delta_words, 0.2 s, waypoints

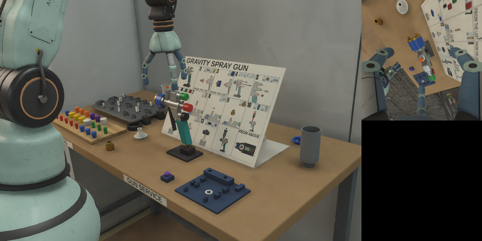R -57 249 1021, 0 100 0, 98 0 -22, 125, tips 0 -70 147, 61 35 147, -61 35 147. Base. Camera 1268, -2 35 94, 100 7 0

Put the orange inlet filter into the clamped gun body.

R right 7 down 7 near 15 cw 1 close 15t500506500i491495500m509495500 B500500500
